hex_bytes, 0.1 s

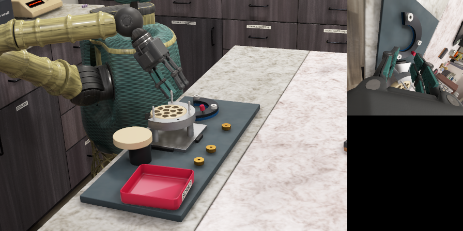R -25 573 1530, 55 80 -24, 74 -60 -32, 40. Camera 1700, -2 40 92, 100 5 0

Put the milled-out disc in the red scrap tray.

7797A579D6C3803808A52
